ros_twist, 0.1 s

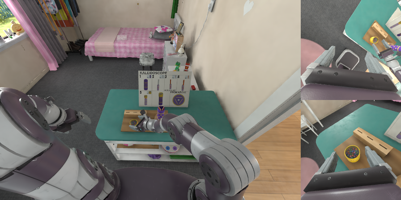R 465 149 823, 42 70 -57, 86 -51 0, 85. L 280 371 1059, 30 -1 -95, 47 -87 16, 94. Base. Camera 20 8 1554, 67 6 -74, 9 -100 0

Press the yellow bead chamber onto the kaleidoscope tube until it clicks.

right_twist: {linear: {x: 0.005, y: 0.008, z: -0.009}, angular: {x: 0.00, y: 0.00, z: 0.00}}
right_gripper: {position: 0.085}
left_twist: {linear: {x: 0.000, y: 0.000, z: 0.000}, angular: {x: 0.00, y: 0.00, z: 0.00}}
left_gripper: {position: 0.094}
cmd_vel: {linear: {x: 0.000, y: 0.000}, angular: {z: 0.00}}
